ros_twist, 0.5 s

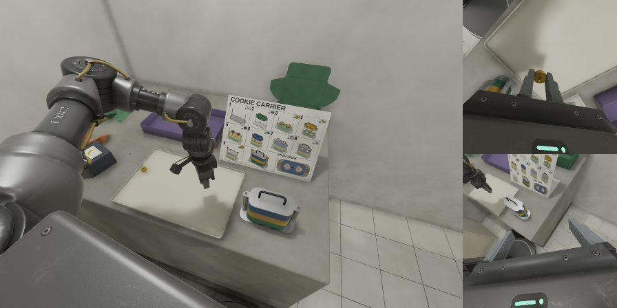R 433 -312 426, 45 55 -71, 77 -63 0, 110. L 455 295 128, 0 0 -100, 68 73 0, 22. Base. Camera 123 35 708, 62 29 -73, 43 -90 0

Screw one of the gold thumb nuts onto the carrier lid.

right_twist: {linear: {x: 0.000, y: 0.000, z: 0.000}, angular: {x: 0.00, y: 0.00, z: 0.00}}
right_gripper: {position: 0.110}
left_twist: {linear: {x: 0.032, y: -0.207, z: 0.058}, angular: {x: 0.01, y: 0.00, z: 0.70}}
left_gripper: {position: 0.017}
cmd_vel: {linear: {x: 0.000, y: 0.000}, angular: {z: 0.000}}
